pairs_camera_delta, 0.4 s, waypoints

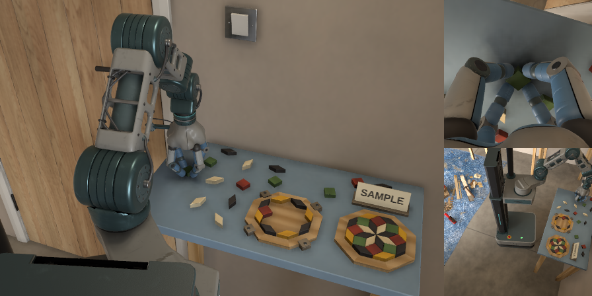R -95 56 1310, 1 81 58, 79 -37 49, 25, tips 0 -22 158, 22 0 158, 0 23 158, -22 0 157. Base. Camera 1626, -1 -81 -58

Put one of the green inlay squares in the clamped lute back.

position x=+0 y=-1 z=-1 grip=-17 thumb thumb_x=+0 thumb_y=+6 thumb_z=-3 index index_x=-8 index_y=+0 index_z=-3 middle middle_x=+0 middle_y=-8 middle_z=-3 ring ring_x=+7 ring_y=+0 ring_z=-3 | base forward=+0 left=+0 turn_left=+0.0
